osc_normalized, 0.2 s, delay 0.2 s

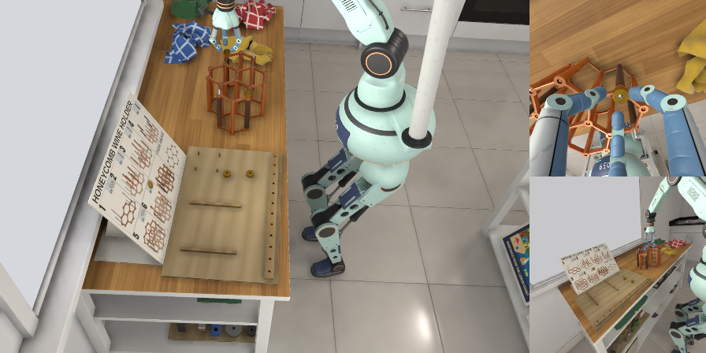R 427 -309 190, 0 0 -100, -88 -48 0, 34, tips 0 -25 147, 22 13 147, -22 13 146. Base. Camera 570 1184 1189, -14 -65 -75, -99 15 6

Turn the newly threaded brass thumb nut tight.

[-0.001, 0.000, -0.004, 0.000, 0.000, 0.000, 0.52, 0.000, 0.000, 0.000, 0.000, 0.000, 0.000, 0.000, 0.000, 0.000, 0.000, 0.000, 0.000]
